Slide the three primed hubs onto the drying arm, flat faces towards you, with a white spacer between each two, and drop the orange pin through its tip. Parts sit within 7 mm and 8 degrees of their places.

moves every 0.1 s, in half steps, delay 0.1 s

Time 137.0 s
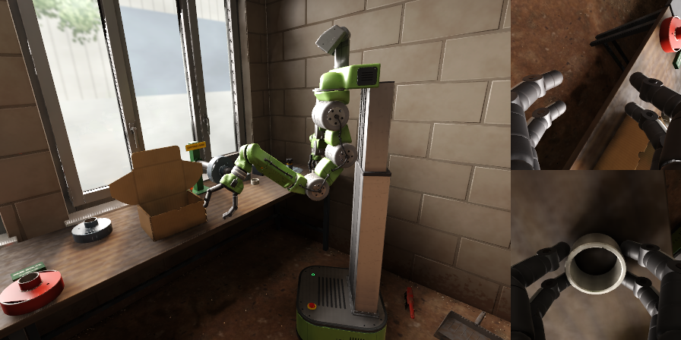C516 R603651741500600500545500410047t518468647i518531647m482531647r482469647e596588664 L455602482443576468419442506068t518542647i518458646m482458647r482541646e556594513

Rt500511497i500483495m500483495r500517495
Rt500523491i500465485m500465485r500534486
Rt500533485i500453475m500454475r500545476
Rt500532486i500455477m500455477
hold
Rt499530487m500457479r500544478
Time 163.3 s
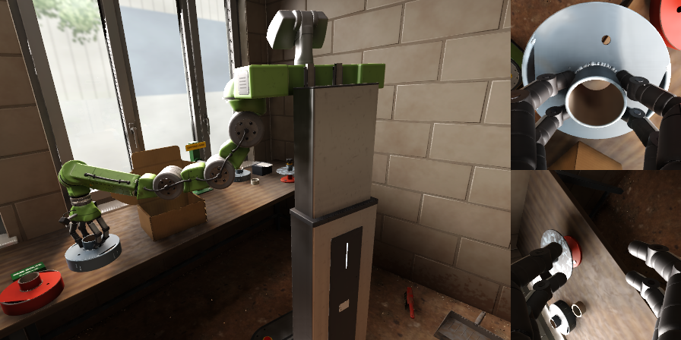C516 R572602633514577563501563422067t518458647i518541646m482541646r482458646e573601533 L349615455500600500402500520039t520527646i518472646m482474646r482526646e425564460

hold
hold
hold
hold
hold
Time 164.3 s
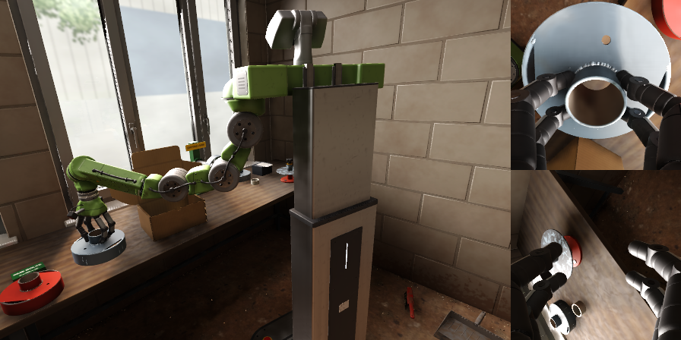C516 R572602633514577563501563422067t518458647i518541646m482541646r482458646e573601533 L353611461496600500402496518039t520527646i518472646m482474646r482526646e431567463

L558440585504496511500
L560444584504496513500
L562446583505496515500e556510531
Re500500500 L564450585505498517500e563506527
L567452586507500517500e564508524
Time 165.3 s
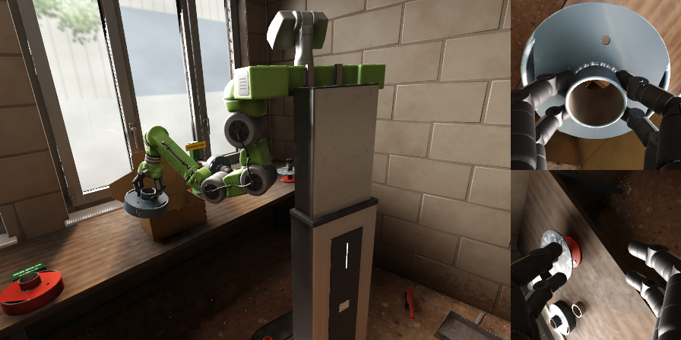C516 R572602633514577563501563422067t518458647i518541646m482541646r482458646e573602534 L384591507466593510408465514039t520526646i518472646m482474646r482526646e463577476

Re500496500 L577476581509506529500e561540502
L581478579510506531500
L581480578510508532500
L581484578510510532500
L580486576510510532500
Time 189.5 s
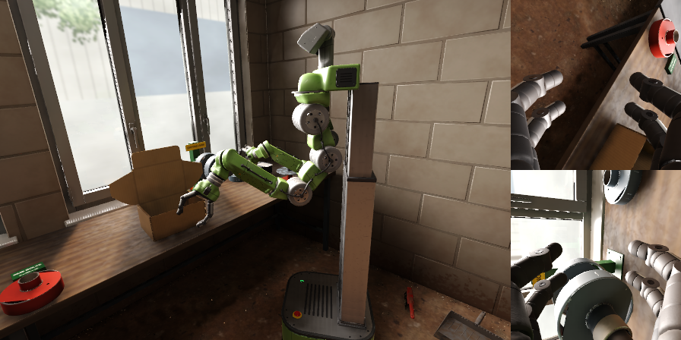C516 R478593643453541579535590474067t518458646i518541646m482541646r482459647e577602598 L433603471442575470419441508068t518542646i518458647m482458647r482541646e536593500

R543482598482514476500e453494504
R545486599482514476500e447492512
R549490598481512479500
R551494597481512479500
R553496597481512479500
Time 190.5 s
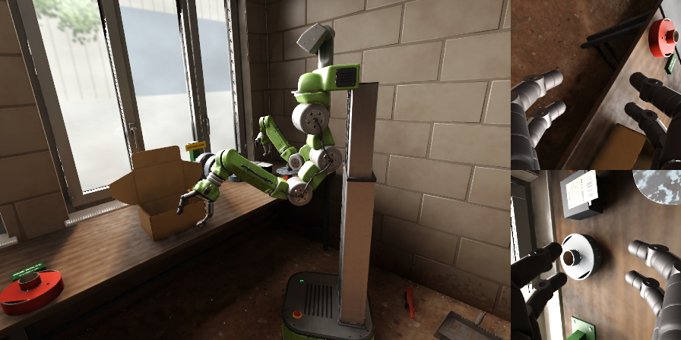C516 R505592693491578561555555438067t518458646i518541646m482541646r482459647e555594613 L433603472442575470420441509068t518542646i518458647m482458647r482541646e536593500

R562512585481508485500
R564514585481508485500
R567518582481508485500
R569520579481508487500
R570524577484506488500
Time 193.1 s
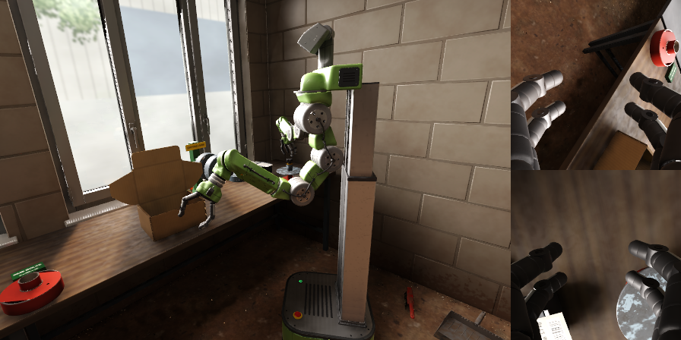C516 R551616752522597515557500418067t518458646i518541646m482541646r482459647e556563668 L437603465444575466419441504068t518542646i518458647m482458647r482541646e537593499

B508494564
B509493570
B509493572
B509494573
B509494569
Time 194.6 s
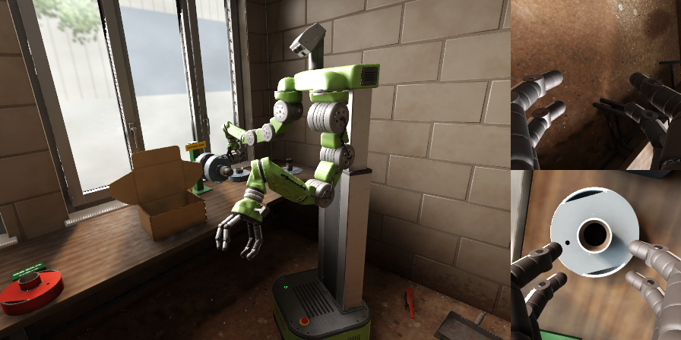C516 R454616725513596523588500452067t518458646i518541646m482541646r482459647e494563650 L480603416464575445426441468068t518542646i518458647m482458647r482541646e555593492

hold
hold
hold
R506516505
R507536510
R511556515
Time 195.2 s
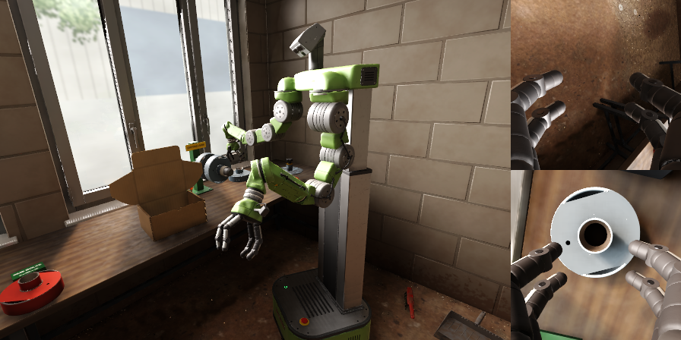C516 R454618725513596523588500452067t518458646i518541646m482541646r482459647e494563650 L479603416464575445426441468068t518542646i518458647m482458647r482541646e555593492

R512566519501500502500
R512568517
R509556514t500503500i500497500m500497500r500503500
R507544510t500504500i500494500m500494500r500506500
R507532508t500514498i500480497m500480497r500520497
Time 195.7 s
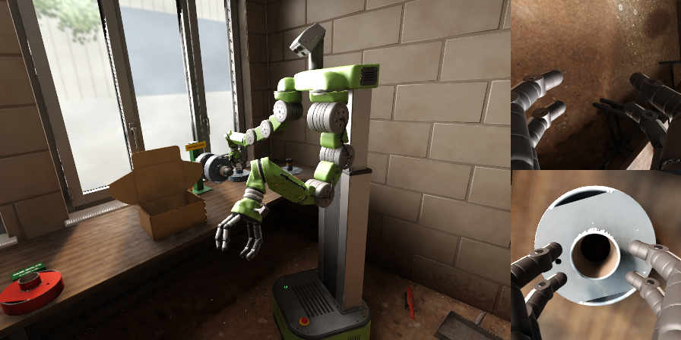C516 R456634729513597522587500452066t518459647i518541646m482541646r482459647e494562654 L479603416464575445426441468068t518542646i518458647m482458647r482541646e555593492

R506518505t500504500i500495500m500495500r500505500
Rt500497501i500505501m500505501r500495501
Rt500493501i500510501m500510501r500490501
Rt500503500i500498500m500497500r500502500
Rt500512500i500488500m500488500r500512500
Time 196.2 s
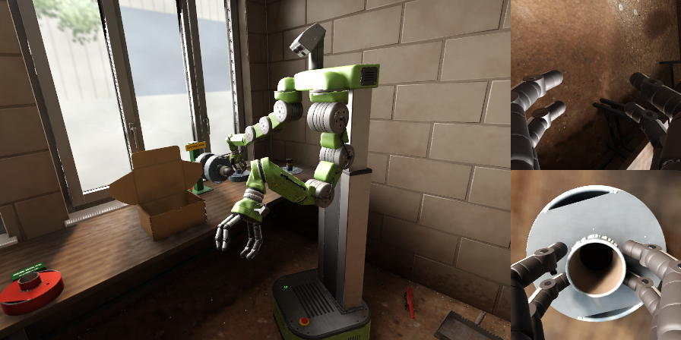C516 R457639731512597523588500452058t518463647i518537647m482536647r482464647e493558656 L479603416464575445426441468068t518542646i518458647m482458647r482541646e555593492

Rt500512500i500488500m500488500r500512500
Rt500510500i500489500m500489500r500511500
Rt500511496i500484495m500482495r500517495
Rt500523490i500466485m500465485r500534485
Rt500533484i500455475m500453474r500546475
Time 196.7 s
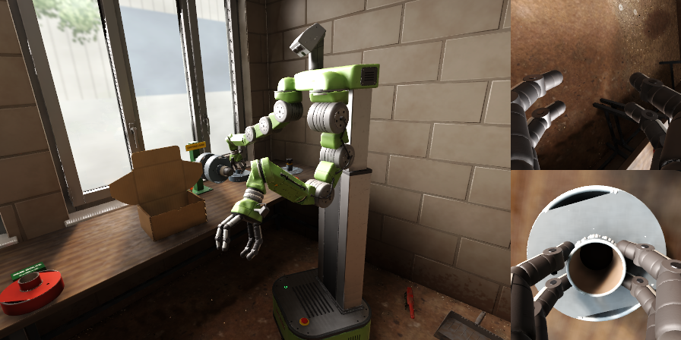C516 R457639731512597523588500452040t518472647i518528647m482529647r482472647e493558656 L479603416464575445426441468068t518542646i518458647m482458647r482541646e555593492

Ri500456477m500455476r500545476
Rr500544477
hold
Rt499531486
hold
hold
R501496497
hold
R501496496
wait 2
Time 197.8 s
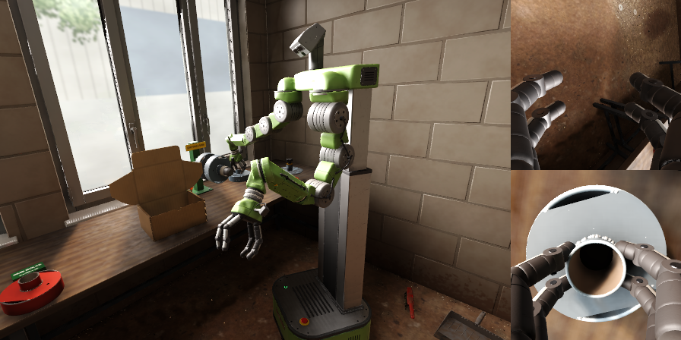C516 R457639731512597523588500452038t519473646i518527646m482528646r482473646e493559656 L479603416464575445426441468068t518542646i518458647m482458647r482541646e555593492

hold
R503474497
R503452497
R501416502
R498388501
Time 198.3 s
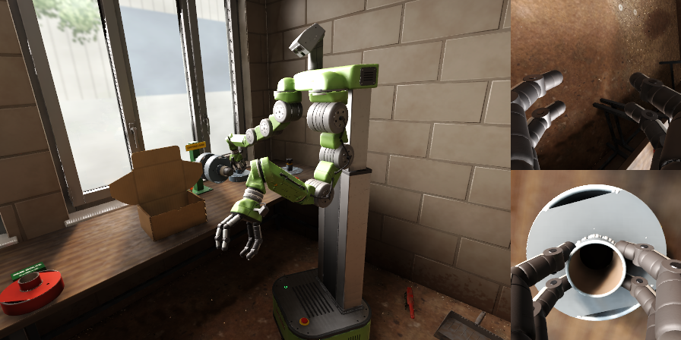C516 R457638730513597521588499452038t519473646i518527646m482528646r482473646e494562654 L479603417465575445426441468068t518542646i518458647m482458647r482541646e555593491

R498366488506502505500
R497370476509502508500
R490378461514504510500
R488390447517506514500
R486392435520506517500
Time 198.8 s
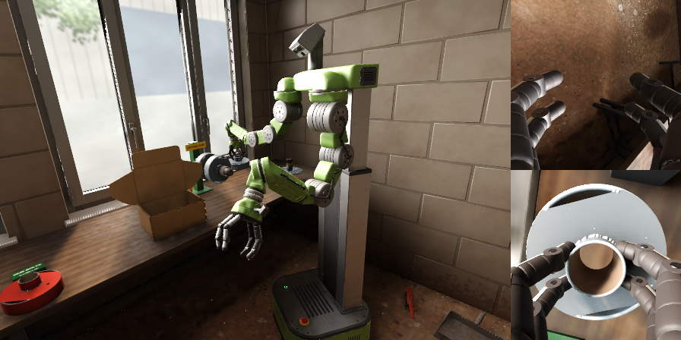C516 R456611725508596527587506450038t519473646i518527646m482528646r482473646e497566648 L479603416465575445426441468068t518542646i518458647m482458647r482541646e555593491

R486394429523506520500
R486398423523506520500
R486400421522506523500
R486404421522506524500
R485406419524508524500
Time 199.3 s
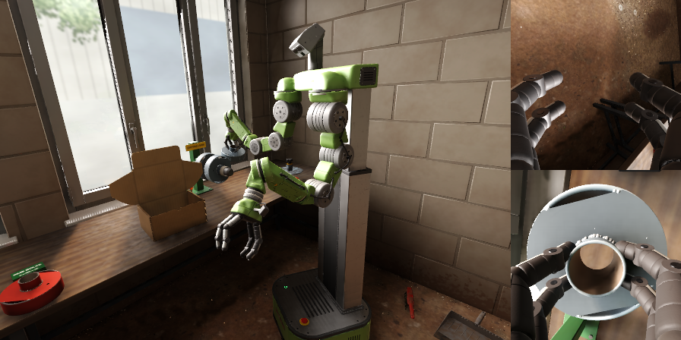C516 R451589707494590544581530449038t519473646i518527646m482528646r482473646e501574633 L479603416465575445426441468068t518542646i518458647m482458647r482541646e555593492

R485408417524508524500
R484410415523506526500
R483412413523504528500
R485414412525504528500
R485416410526506530500
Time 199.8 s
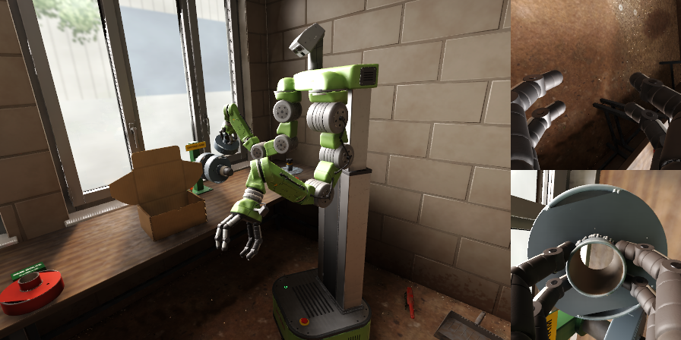C516 R446570686479576561568556454038t519474646i518527646m482528646r482473646e502579618 L479603416465575445426441468068t518542646i518458647m482458647r482541646e555593492

R484418409525506532500
R484420407525504532500
R485422406525504532500
R485426404525502534500
R485430404525502534500
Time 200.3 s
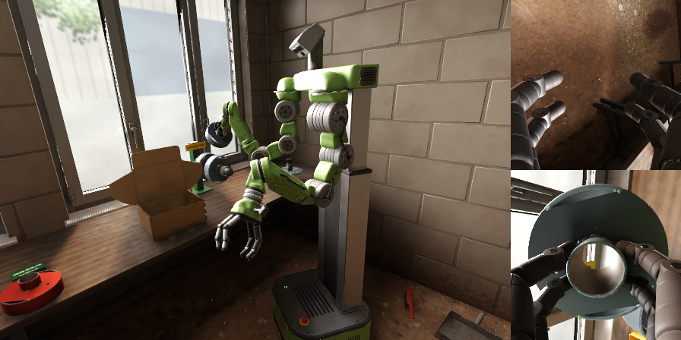C516 R440554665466557575551578464038t519474646i518527646m482529646r482474646e502582604 L479603416465575445426441468068t518542646i518458647m482458647r482541646e555593492

R485434404525502534500
R485438404526502536500
R483444405526500536500
R483448405526498536500
R485454410525498534500
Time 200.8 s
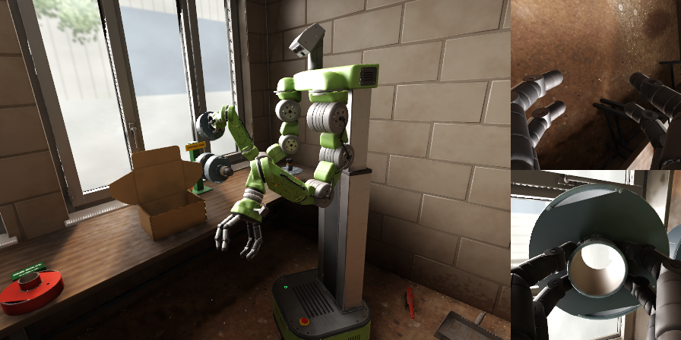C516 R433538638454526585523596483038t519475646i518528646m482530646r482475646e503587590 L479603416465575445426441468068t518542646i518458647m482458647r482541646e555593492

R488458420522498531500
R492466440518498524500
R496472459514498517500
R500480481
R505484494504500507500
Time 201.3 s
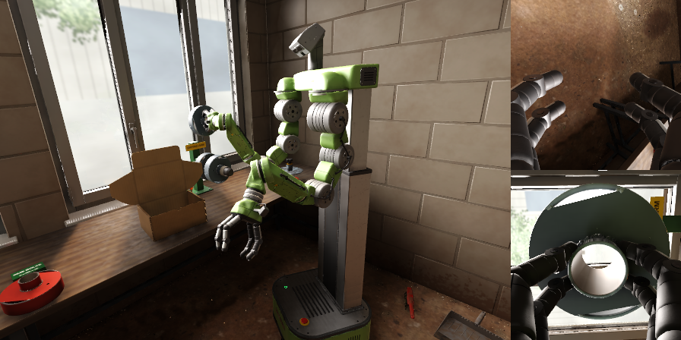C516 R429531621450504586503600497037t519475645i518529646m482530646r482475646e505590582 L479603416465575445426441468068t518542646i518458647m482458647r482541646e555593492

hold
R506490500506500505500
hold
hold
hold
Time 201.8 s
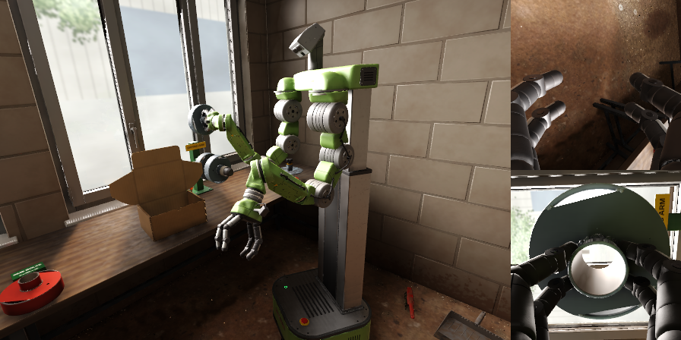C516 R429530620450501586500600499037t519476645i518529646m482530646r482475646e505590582 L479603416465575445426441468068t518542646i518458647m482458647r482541646e555593492

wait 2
R506490500504500505500
Rt500528488i500455477r500541478
hold
R506492498
hold
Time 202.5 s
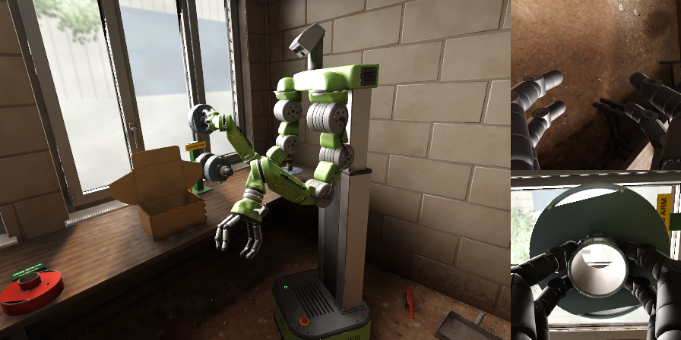C516 R429530620449500586499600499037t520476645i518529646m482530646r482476646e506590582 L479603416465575445426441468068t518542646i518458647m482458647r482541646e555593492

B498502500
B491509500
B482520500
B474530500
B466537500
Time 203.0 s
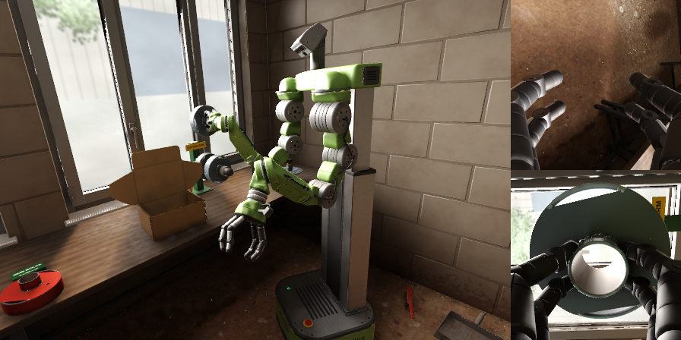C516 R433531617450501586500600499037t520476645i518529646m482530646r482476646e510590579 L484603413465575444425442468068t518542646i518458647m482458647r482541646e560593489

Rt499528486r500541477 B461543500
B458546500
B458546500
B460544500
B464540500
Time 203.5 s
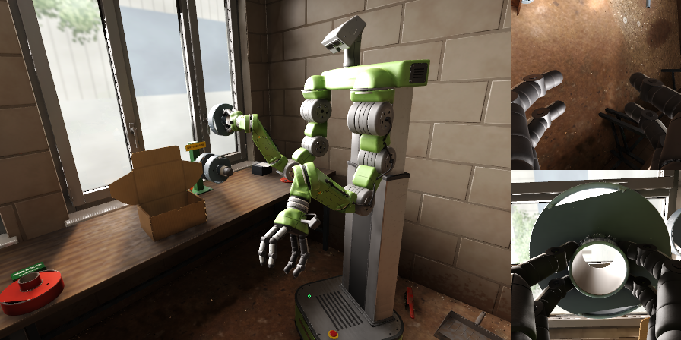C516 R463530599450500586499600499037t520477645i518529646m482530646r482476646e536590563 L513603395464575445426441468068t518542646i518458647m482458647r482541646e586593473

B470533500
B478525500
B487515500
hold
hold
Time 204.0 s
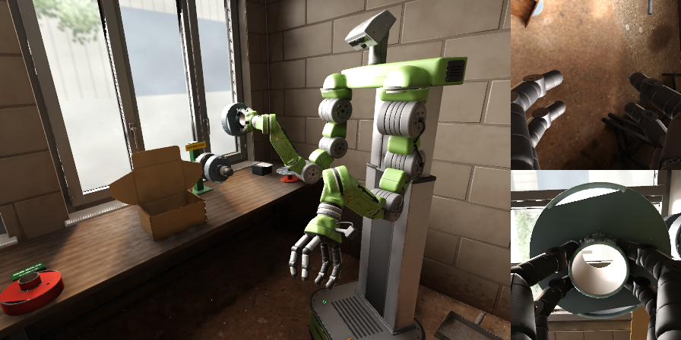C516 R479529588449500586499600500037t520477645i518529646m482531646r482476646e554590551 L529603384464575445426441467068t518542646i518458647m482458647r482541646e604593461

hold
hold
hold
Rt499527488r500540478
hold
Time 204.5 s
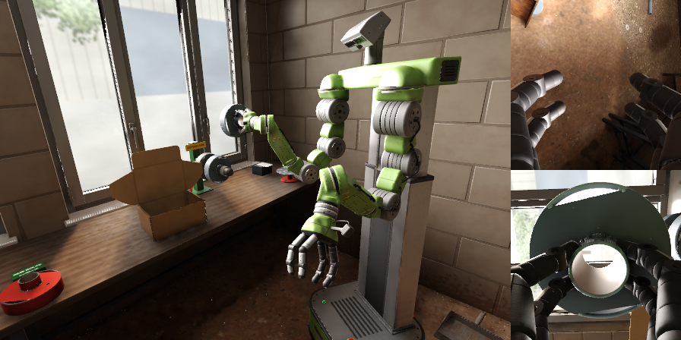C516 R477530590450500586500600499037t520477645i518530646m482531646r482476646e554590552 L527603386465575445426441468068t518542646i518458647m482458647r482541646e604593461

hold
hold
hold
R504514501
R506536500
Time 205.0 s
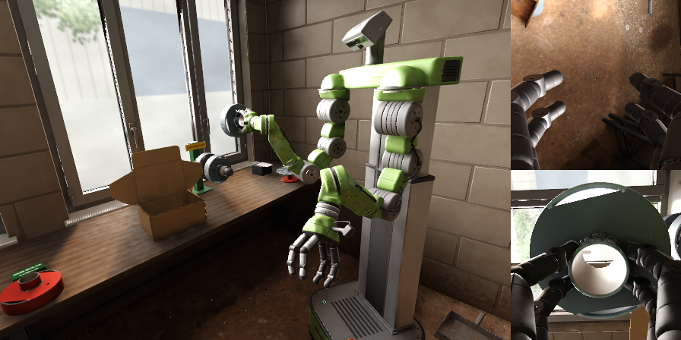C516 R477530589450500586499600499037t520477645i518529646m482530646r482476646e554590551 L528603385465575445426441468068t518542646i518458647m482458647r482541646e604593461

R504566501503498503500
R503586503
R502604506503498503500
R502604506503498503500
R501604504503496503500
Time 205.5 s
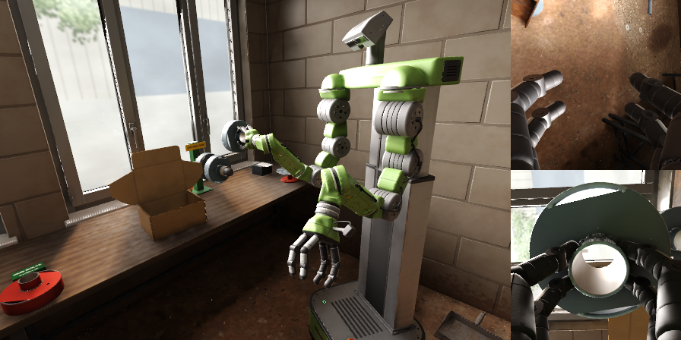C516 R477554590448500585499600500037t520477645i518529646m482530646r482476646e567598557 L528603385465575445426441468068t518542646i518458647m482458647r482541646e604593461

R503600503
R503600503505498503500
R503600503505498503500
R501602504503498503500
R499600504503498503500
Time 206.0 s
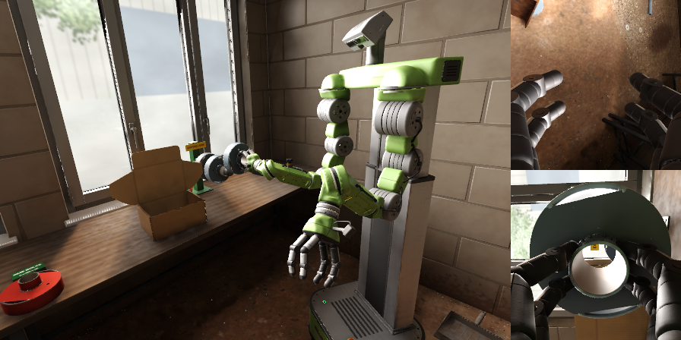C516 R476584592446499584498600501037t520477645i518529646m482530646r482476646e581603562 L528603385465575445426441468068t518542646i518458647m482458647r482541646e604593461

R496592508503498503500
R492578513501498504500
R483544520
R475510529503498503500
R473488527
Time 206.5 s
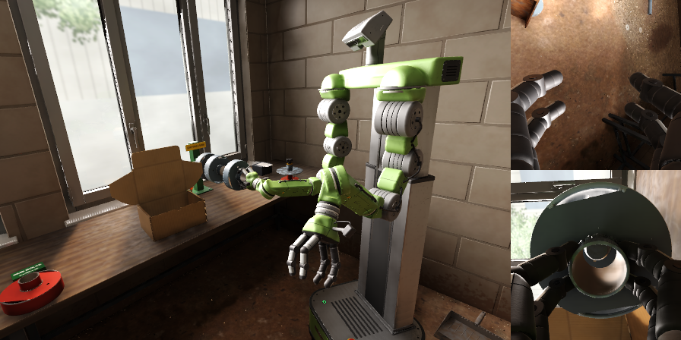C516 R473606596445498583498600501037t520477645i518530646m482531646r482477646e583605563 L528603385465575445426441468068t518542646i518458647m482458647r482541646e604593461

R478490524
R480488523
R480488523
R477488526
R472490530
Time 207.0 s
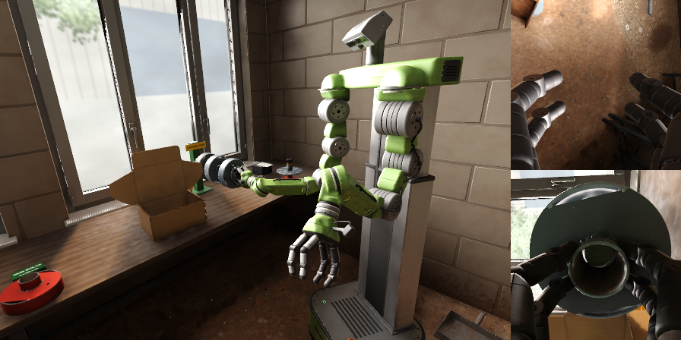C516 R466605602444498583498600501037t520477645i518530646m482531646r482476646e578604562 L528603385465575445426441468068t518542646i518458647m482458647r482541646e604593461

R467492535
R462492541
R461492544
R456492547
R459492542
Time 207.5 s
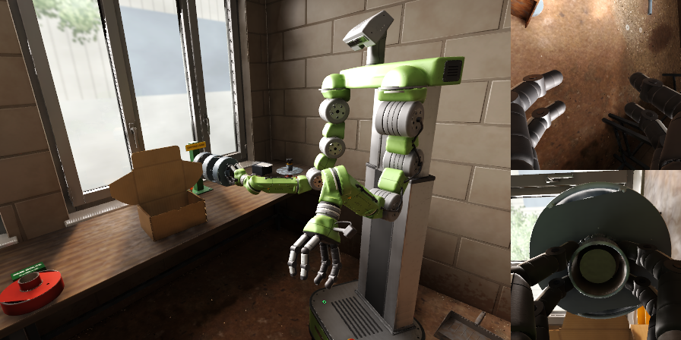C516 R455605612444497583497600502037t520477645i518529646m482530646r482476646e569603563 L528603385464575445426441468068t518542646i518458647m482458647r482541646e604593461

R466492538
R476492531
R484492522
R488492516
R490492514
